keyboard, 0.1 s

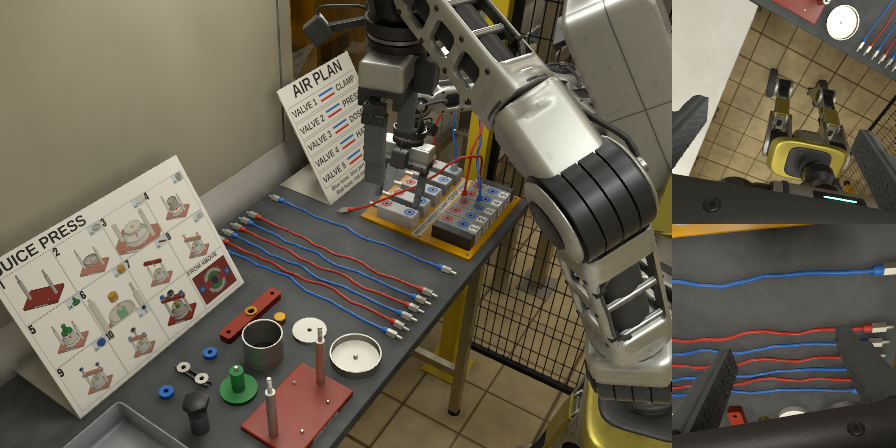R 132 801 1168, -12 98 -15, 89 4 -45, 75. L 64 389 667, 0 100 0, 35 0 94, 110. Base. Camera 952, 0 60 80, 100 0 0

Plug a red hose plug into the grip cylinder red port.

R> a10 f5 w15 k2 e8 j2
